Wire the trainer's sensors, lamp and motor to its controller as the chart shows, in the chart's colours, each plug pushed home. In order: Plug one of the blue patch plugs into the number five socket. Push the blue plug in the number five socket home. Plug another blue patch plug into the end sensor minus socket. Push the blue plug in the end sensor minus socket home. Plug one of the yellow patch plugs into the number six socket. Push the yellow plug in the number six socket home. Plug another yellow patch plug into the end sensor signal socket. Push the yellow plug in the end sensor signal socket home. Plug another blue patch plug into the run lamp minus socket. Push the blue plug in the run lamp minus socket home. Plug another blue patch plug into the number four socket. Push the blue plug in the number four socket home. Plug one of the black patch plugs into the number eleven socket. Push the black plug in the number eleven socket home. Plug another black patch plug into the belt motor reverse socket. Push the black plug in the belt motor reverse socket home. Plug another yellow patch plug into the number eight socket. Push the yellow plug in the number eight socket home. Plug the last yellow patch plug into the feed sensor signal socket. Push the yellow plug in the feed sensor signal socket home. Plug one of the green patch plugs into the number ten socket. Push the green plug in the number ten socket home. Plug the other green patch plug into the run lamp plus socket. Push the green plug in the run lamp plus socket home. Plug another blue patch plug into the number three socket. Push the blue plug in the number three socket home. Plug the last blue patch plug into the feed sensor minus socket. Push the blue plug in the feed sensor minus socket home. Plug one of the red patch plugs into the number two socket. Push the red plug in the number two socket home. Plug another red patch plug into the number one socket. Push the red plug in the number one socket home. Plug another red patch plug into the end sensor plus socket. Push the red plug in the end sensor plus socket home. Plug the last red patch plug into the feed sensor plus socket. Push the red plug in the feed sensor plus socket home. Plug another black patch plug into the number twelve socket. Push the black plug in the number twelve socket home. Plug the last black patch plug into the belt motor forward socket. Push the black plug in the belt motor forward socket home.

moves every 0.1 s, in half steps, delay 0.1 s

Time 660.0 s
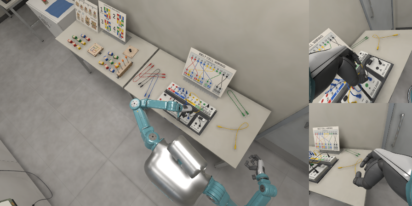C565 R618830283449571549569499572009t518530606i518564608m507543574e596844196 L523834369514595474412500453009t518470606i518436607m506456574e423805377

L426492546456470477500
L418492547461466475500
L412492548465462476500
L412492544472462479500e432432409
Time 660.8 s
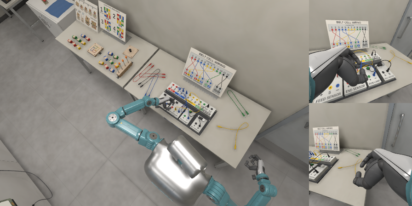C565 R618830283449571549569499572009t518530606i518564608m507543574e596844196 L495830384556572459441500419009t518470606i518436607m506456574e394784347

L494500503
hold
hold
hold
B500499503
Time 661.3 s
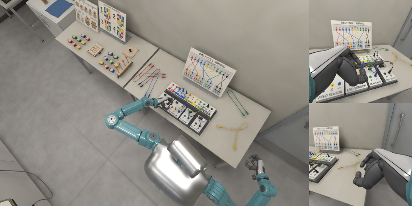C565 R618830283449571549569499572009t518530606i518564608m507543574e596844196 L493830385558571461444500417009t518470606i518436607m506456574e393783343

B502494513
B503486528
B505479542
B507473554
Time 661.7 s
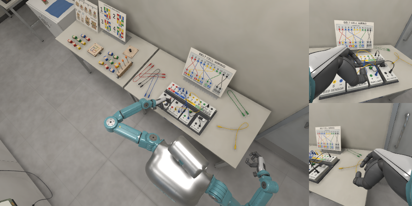C565 R621830290446571545563499577009t518530606i518564608m507543574e606844201 L489830382561571465450500413009t518470606i518436607m506456574e392783333

B508469562
B509466568
B510465571
B510465571
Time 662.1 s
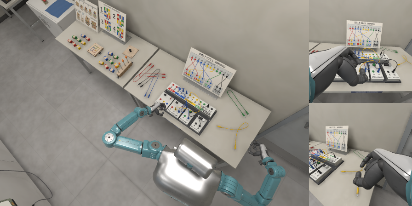C565 R627830309438571533546499589009t518530606i518564608m507543574e630844219 L478830372567571478469500405009t518470606i518436607m506456574e393783304

B509467568
B508470561
B507475552
B505481540
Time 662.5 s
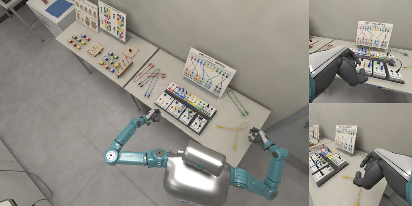C565 R628830328432571520529500596009t518530606i518564608m507543574e648844240 L471830361570571492488500401009t518470606i518436607m506456574e400783279

B503487526
B501494512
hold
hold
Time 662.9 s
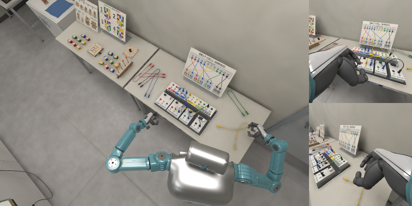C565 R628830333431571517524500597009t518530606i518564608m507543574e652844246 L469830358570571495493500400009t518470606i518436607m506456574e402783273

hold
hold
R498518496500488500500
R493538491500474500500
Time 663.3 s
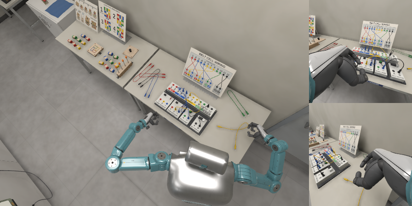C565 R628830333431571517523499597009t518530606i518564608m507543574e652844246 L469830358570571495493500400009t518470606i518436607m506456574e402783273

R491554491500462500500
R493562493500452500500
R494562497500446500500
R494558499500442500500
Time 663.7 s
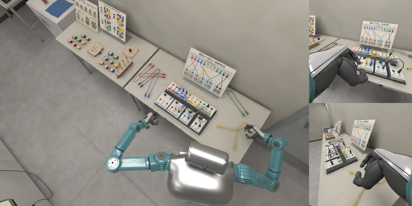C565 R626844330430571492488499599009t518530606i518564608m507543574e652845249 L469830358570571495493500400009t518470606i518436607m506456574e402783273

R494554501498440500500
R494552501498440500500
R492552501498440500500e505496573
R490552501500440500500e503492573
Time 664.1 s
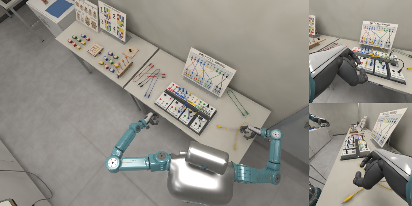C565 R625853329438570465452500587009t518530606i518564608m507543574e655843258 L469830358570571495493500400009t518470606i518436607m506456574e402783273

R490552501498440500500e510478570
R490556499498440500500e510472568
R489562495498440502500e502478571
R487568492498442502500e492486570
